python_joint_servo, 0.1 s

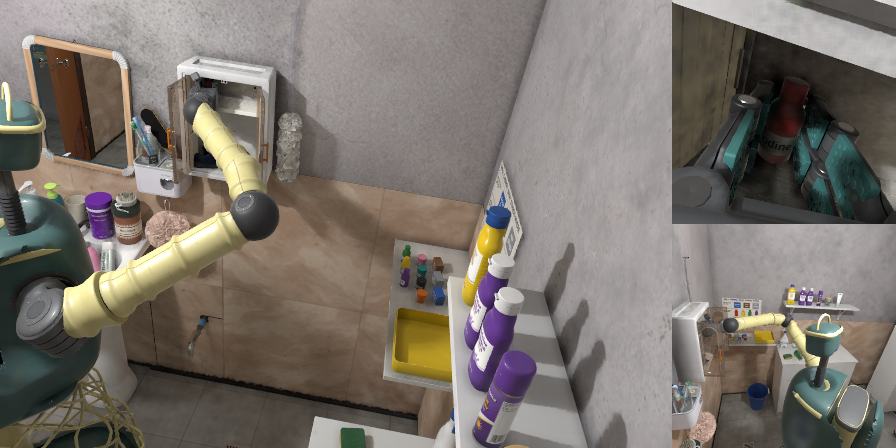R joints 120 19 93 103 47 28 73, 686 317 1484, 51 86 -5, 86 -51 0, 28. Torso joints 630. Base. Camera 14 -1268 2110, 52 65 -55, 82 -57 11
arm.servo_j([2.093, 0.326, 1.623, 1.793, 0.818, 0.493, 1.279])
arm.gripper.move(0.028)
torso.move(0.630)
base.move(0.000, 0.000, 0.000)

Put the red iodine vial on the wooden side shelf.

arm.servo_j([2.097, 0.330, 1.623, 1.796, 0.822, 0.492, 1.278])
arm.gripper.move(0.022)
